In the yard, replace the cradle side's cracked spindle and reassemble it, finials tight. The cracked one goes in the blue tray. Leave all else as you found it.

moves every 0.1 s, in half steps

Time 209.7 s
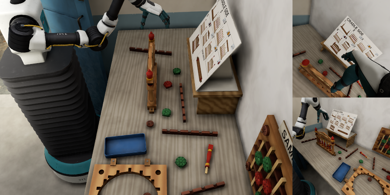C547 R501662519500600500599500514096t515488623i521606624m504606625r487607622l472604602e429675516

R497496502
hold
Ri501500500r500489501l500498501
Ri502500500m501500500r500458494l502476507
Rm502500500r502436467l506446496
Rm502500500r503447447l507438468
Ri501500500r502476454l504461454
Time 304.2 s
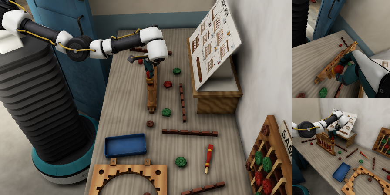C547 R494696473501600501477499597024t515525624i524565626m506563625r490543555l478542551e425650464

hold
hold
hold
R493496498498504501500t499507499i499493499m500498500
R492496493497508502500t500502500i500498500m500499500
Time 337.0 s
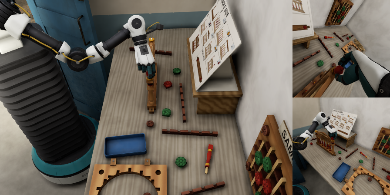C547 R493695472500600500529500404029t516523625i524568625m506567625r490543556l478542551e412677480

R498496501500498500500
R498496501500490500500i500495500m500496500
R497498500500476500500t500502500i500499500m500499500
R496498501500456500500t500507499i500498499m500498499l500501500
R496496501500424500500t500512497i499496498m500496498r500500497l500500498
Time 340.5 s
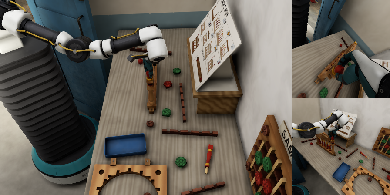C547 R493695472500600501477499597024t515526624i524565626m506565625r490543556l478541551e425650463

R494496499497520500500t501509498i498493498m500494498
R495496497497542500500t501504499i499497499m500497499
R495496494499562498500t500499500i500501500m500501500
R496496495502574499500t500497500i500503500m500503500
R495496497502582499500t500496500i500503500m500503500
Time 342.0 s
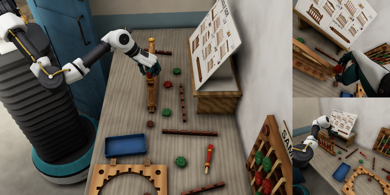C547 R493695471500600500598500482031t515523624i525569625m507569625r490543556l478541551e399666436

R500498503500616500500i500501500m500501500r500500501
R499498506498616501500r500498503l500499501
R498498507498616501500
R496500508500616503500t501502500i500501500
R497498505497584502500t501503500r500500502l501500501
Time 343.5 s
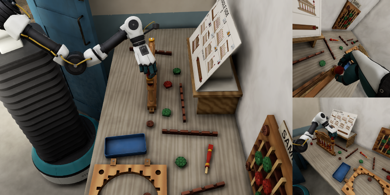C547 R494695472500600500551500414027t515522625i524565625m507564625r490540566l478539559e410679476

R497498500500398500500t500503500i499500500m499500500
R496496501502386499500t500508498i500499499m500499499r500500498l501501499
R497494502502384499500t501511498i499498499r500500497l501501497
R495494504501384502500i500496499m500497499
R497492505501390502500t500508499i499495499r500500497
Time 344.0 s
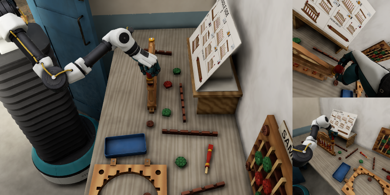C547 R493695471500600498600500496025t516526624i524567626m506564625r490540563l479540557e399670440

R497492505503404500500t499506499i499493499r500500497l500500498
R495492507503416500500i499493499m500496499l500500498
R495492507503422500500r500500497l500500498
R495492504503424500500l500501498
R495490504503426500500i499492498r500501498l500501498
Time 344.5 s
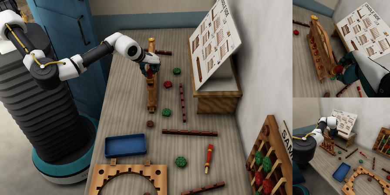C547 R494695472500600499577501564025t514526624i524567626m506565626r491540559l479540554e400649426

R494490502501426502500m500495498
R494492502501422502500r499501499l500501499
R494492499501416502500t502505499r499501499
R493492501501416502500
R493490501500422500500
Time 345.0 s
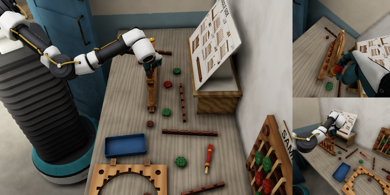C547 R494694472500600500518500598025t515526624i524567626m506565626r490541558l478541552e412657443

R492490499500430500500
R492492499498434501500
R490492500500452503500
R488490501500474503500
hold
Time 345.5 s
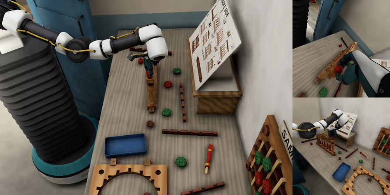C547 R494694472500600501477499597025t515526624i524566626m506564625r490541558l478541552e424650462

R490492497
hold
R492494499t501503500i500495499m500496499r500501499
R492496499497504500500t500501500i500499500m500499500r500501500
R492500499498508501500t500499500i500501500m500501500r500499500
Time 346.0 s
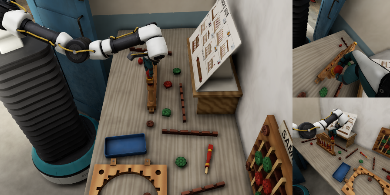C547 R494694472500600500478500597026t515525625i524567626m506565626r490542558l478541552e424650462

R493504498500520500500t500497500i499504500m500504500r500499500
R495506497500534500500
R495504497499554498500
R494500499500570500500t500501500i500501500
R494496502500582500500m500499499
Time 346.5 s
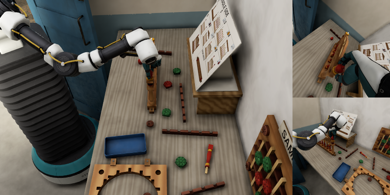C547 R493695471500600499520501598033t515523624i523571626m506570626r490541558l478541552e414657447

R497494502502586499500m500498499
R497496502502586499500m500497499
R495496504502580499500i500498499
R497496505502576499500m500497499
R498496507503574498500
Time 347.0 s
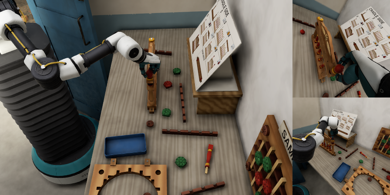C547 R493695471500600499579501561031t515524624i524571626m506569625r490541558l478541552e401650427

R499496506503576498500
R498498504502576499500i500499500
R498498504502584499500i500500501
R498498504500592500500
R498496504500600500500i500502500m500503501r500500501l500499501
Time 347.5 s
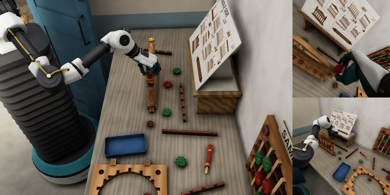C547 R493695471500600501600500491030t515524624i524570626m506567625r490541558l478541552e398664434

R498498504500604500500i500501500r500500503l501498503
R498498504498604501500l500499502
R498498504498602501500t501500500i500499500m500501500l500500502
R499498506498604501500r500500502l500500502
R498498504498602501500
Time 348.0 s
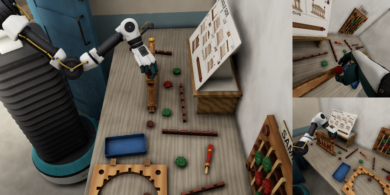C547 R493695471500600501553501415033t514522625i524570626m506570626r490541561l478540556e407680469

R497498505498576501500r500500502
R497496502498538501500t501502500r500500502l501500501
R497496502498510501500
R496496501
hold
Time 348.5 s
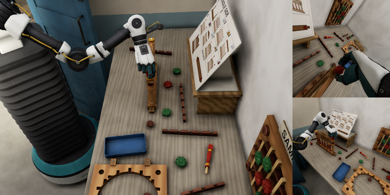C547 R493695472500600500529500404032t515523625i524570626m506570626r490541564l479540557e412677480

hold
Rt500502499
R498498501
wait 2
Rt500501500i500497500m500498500r500499502l500499502
R498496501500498500500t500499500i500493499m500494499
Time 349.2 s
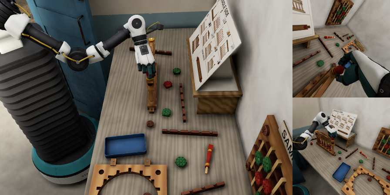C547 R493695472500600500530500404031t515523624i524569626m506569626r490540565l479539558e412677480

R498496501500494500500
R497496500500480500500i500494500m500495500r500500501l500500501
R496496501500462500500t500501500i500499500m501500500
R496496501500430500500t500506499i500498499m500499499r500501499l500500499
R497496500500402500500t500508499i499498499m500499499r500500497l501500497
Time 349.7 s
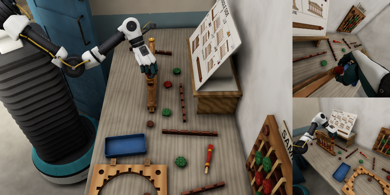C547 R494695472499600500563500422027t515523624i524565625m506565625r490540565l478539559e408679473

R497496500500388500500t500508499i499496499m500497499
R497494500502384499500r500500497l501501497
R496494501502384499500r500500497l501500497
R494494502502388499500
R495492504501400502500t498506499i500495499r500500497l500500498
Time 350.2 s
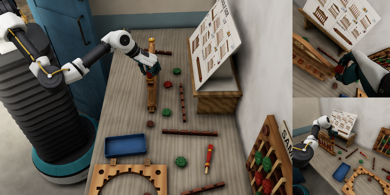C547 R493695472500600499599500511025t517525624i524567626m507565625r490540561l479539555e399665435

R495492504501412502500l500501498
R498492504503420500500
R497492502503426500500i499493498m499495498r500501498l500501499
R497490500503428500500
R497490500500428500500
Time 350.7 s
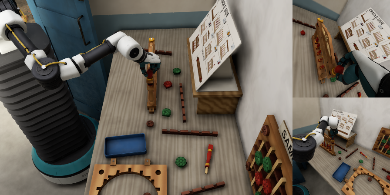C547 R493695472500600499570501572025t515526624i524566626m506566625r490541558l479540553e401650427

R497490500500424500500t501504499r499501499l500501499
R496492498500418500500
R496492498501416502500
R494492499501422502500
R494492499500430500500
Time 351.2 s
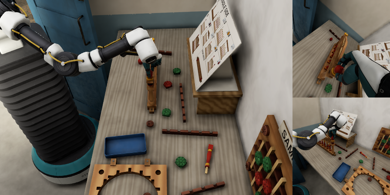C547 R494694472500600500508500600025t516526624i524566626m506565625r490542557l478541552e414656447

R494492499499434498500
R493490501498446501500r500501500
R491490502498470501500t499504499i499494498
Ri499493498m501497499
hold
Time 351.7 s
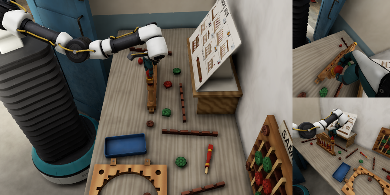C547 R494694472500600500477500597025t515525624i524565625m506565625r490542557l478541552e424650462

hold
R494498499500502500500t500502499i499497499m500498499
R494500499500506500500t501500500i500499500m500499500
R494504499500518500500t501498500i500502500m499502500
R496508498499532498500t501498500i500502500
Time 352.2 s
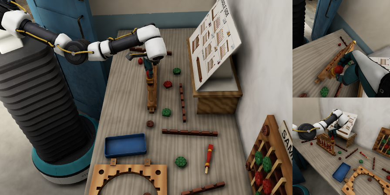C547 R493695472500600500485500599028t515524624i525567625m506567625r490542557l478541552e423652460

R496506498499554498500
R496500498500570500500t500501500
R494496499502580499500
R496496501502584499500t500501500
R495496504502586499500m501498499
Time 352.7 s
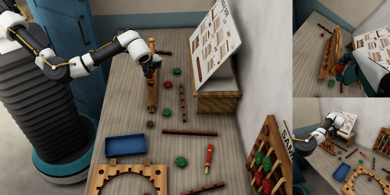C547 R493695471500600499547501588030t515524624i525570626m505569625r490542557l478541552e408656437

R497496505502582499500
R497496505502578499500i499497499m501497499
R497496505502574499500
R497498505502574499500i499497499
R498498504502574499500
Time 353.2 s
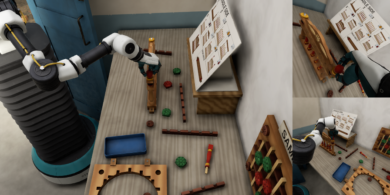C547 R493695472499600500592501539028t515524624i524568625m506567625r490542557l478541552e399651426

R498498504502582499500m499498499
R498496504499592498500
R497498502499600498500m499499500
R498496504499602498500i500498500m500501500
R498498504500602500500m500502501
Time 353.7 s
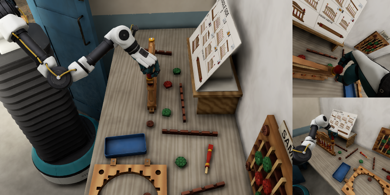C547 R493695471501600501590500457028t514523624i524567625m505566624r490542557l478541552e401675447

R499498506498604501500i500500501
R498498504498602501500
R498498504498602501500i500501500
R497498502498580501500t501502500i500501500
R497496502498542501500
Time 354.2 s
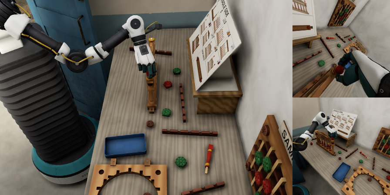C547 R493695472500600501531500405029t515524624i524568625m505567625r490542557l478541552e411677479

R497496500498512501500
hold
hold
R498498501500496500500t500500501i500494500m501496501r500498509l501498508
R498498501500492500500
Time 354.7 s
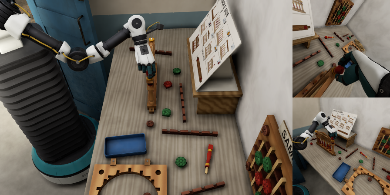C547 R494695472500600500531500405028t515523625i524566626m506566626r490541562l479540556e412677481

R498496501500480500500i500494500m501496500
R497496502500462500500t500505499i499499499m500499499r500500502
R496496501500430500500t500510498i499498499m500498499r500500498l500500498
R497496500500402500500i499497499m500498499r500500497
R497496500500388500500t500510498i500495499m500496499
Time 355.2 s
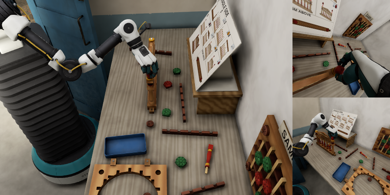C547 R494695472500600500577500436025t516524625i524565626m506565625r490540564l479539558e406680467

R497496500500382500500r500500497l501500497
R496494501502384499500t499509498r500500497
R496494501503388500500
R494492502503400500500r500500497l500500498
R497492502503414500500
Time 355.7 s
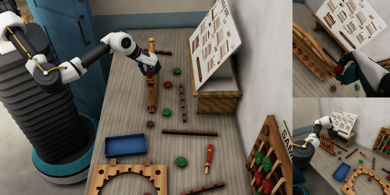C547 R493695472500600499596500526025t515526624i525566626m506566626r490540560l479539554e398658430

R497492502501422502500
R498492501500426500500m500495498r500501498l500501499
R497492500502426499500
R499492498503426500500
R499494498501424502500t502507499i498494498r500501499l500501499
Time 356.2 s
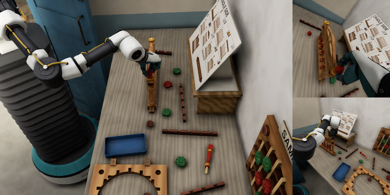C547 R493694472500600500560500580025t514526624i525565626m507566626r490541558l478540553e403652429

R497494500500420500500
R496494501500416500500
R496494501500422500500
R497494502498428501500
R496494501497434500500
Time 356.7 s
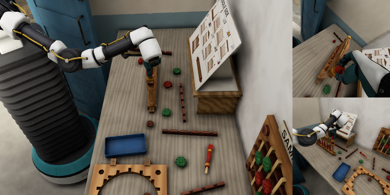C547 R494694472500600501495499600025t516525625i524565625m506565625r490542557l478541552e418655452

R492494503497448500500
R492494503498472501500
hold
hold
R492496499499500498500
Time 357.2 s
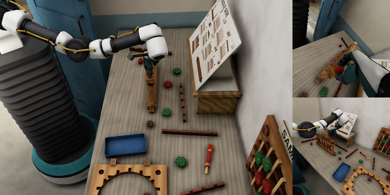C547 R493693472499600500477500597025t516525625i524565625m506565625r490542557l478541552e425650463

R493496501
hold
hold
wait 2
R491494502
hold
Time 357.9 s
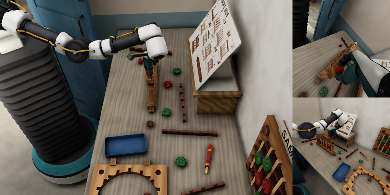C547 R493693472500600500477500597025t516525625i524565625m506565625r490542557l478541552e424651462

hold
hold
R496478501
R496464501500502500500t500508498i500496499r500501500
R497460500500508500500t500507498
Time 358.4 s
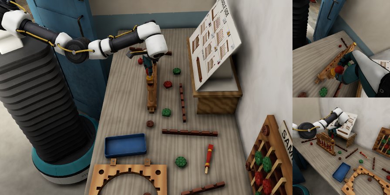C547 R493690472500600500478500597025t516525625i524565625m506565625r490542557l478541552e424650461

R496470498500516500500m499497499l501500501
R496478498500524500500r500500501
R498482497500530500500t500507499
R499482496502536499500m500497499
R499482496502538499500l500499501
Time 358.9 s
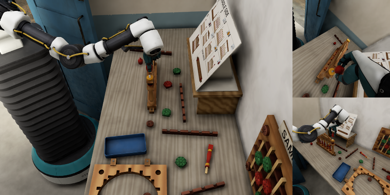C547 R494685471500600500500500600025t515525624i524565625m506565625r490542558l479541553e420652452

R501486494500538500500
R502490493500538500500
R504492492500538500500
R504494489502538499500
R503502485500538497500
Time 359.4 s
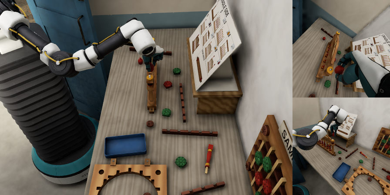C547 R495683469499600500534500594025t515525625i524565625m506565625r490542559l478540554e413652441

R504508482499538498500
R505514481500538500500r500499501
R507520477502538499500
R508534471500538500500
R508546465500538500500
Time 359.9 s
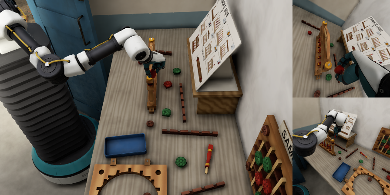C547 R498689463500600500564500577025t515525625i524565625m506565625r490541559l478540554e405649431

R503560465499538498500
R496568465499538498500
R485574471499538498500
R477576477499538498500
R465576487500538500500
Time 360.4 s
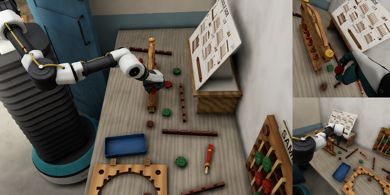C547 R496707455500600500586500551025t515525625i524565625m506565625r490541559l478540554e398649424

R457578493500538500500
R450576498500538500500
R446576502500540500500
R439578507500540500500
R436578509499538498500
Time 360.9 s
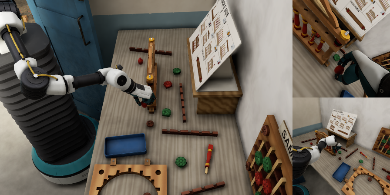C547 R485726453499600500597501523025t515525625i524565625m506565625r490541559l478540554e387658421

R437572511499536498500
R446564509500532500500
R465558507500520500500
R482554504500510500500
R495542504
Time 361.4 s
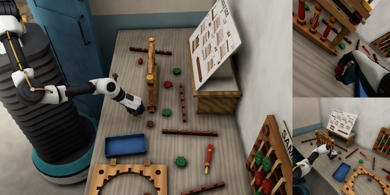C547 R472746455500600500600500496025t515525625i524565625m506565625r490541559l478540554e375675428

R500528503t502507499
R500514503
hold
hold
hold
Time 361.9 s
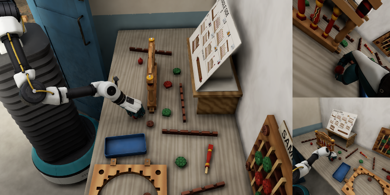C547 R472750455500600500600500496025t516525625i524565625m506565625r490541559l478540554e374679432

hold
R501498502
R504498502
hold
hold
